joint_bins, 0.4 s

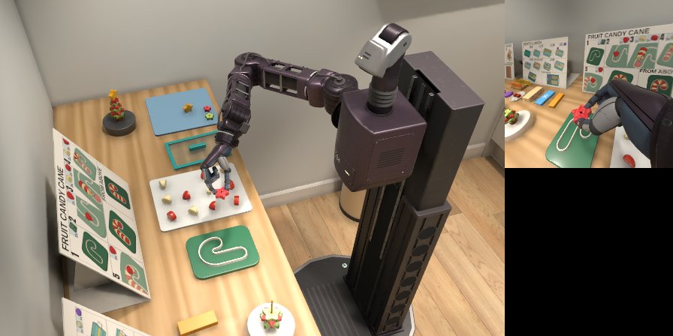R joints 78 57 -78 130 58 -44 95, 452 -21 1036, -6 74 -67, 100 8 0, 10, tips 14 24 104, 14 55 105, 5 38 52, -9 36 47, -18 35 43. Torso joints 642. Base. Camera 619 842 1968, -20 -69 -70, -96 28 0

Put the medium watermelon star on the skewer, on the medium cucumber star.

139 67 118 92 156 136 92 0 128 128 128 128 128 128 128 128 128 128 128 128 128 128 128 127 128 128 128
